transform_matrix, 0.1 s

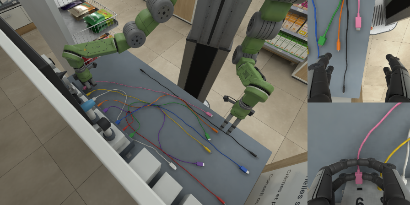R 432 -572 24, 0 0 -100, 37 93 0, 0, tips 18 -8 131, 18 4 130, -18 14 130, -18 -14 130. L 350 237 69, 0 0 -100, -96 26 0, 126, tips 18 74 147, 18 -74 147, -18 -74 147, -18 74 147. Base. Camera 835 13 821, -48 -20 -85, -39 92 1
right matrix: -0.931 0.365 0.002 0.432 0.365 0.931 -0.005 -0.572 -0.004 -0.003 -1.000 0.024; gripper: 0.000; thumb: 0.018 -0.008 0.131; index: 0.018 0.004 0.130; middle: -0.018 0.014 0.130; ring: -0.018 -0.014 0.130
left matrix: -0.264 -0.965 0.000 0.350 -0.965 0.264 -0.001 0.237 0.001 0.000 -1.000 0.069; gripper: 0.126; thumb: 0.018 0.074 0.147; index: 0.018 -0.074 0.147; middle: -0.018 -0.074 0.147; ring: -0.018 0.074 0.147
base: 0.000 0.000 0.000

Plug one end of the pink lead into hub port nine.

right matrix: -0.934 0.357 0.003 0.436 0.357 0.934 0.005 -0.574 -0.001 0.006 -1.000 0.025; thumb: 0.018 0.011 0.116; index: 0.018 -0.023 0.106; middle: -0.018 -0.014 0.109; ring: -0.018 0.015 0.109
left matrix: -0.264 -0.965 0.000 0.350 -0.965 0.264 -0.003 0.237 0.003 -0.001 -1.000 0.069
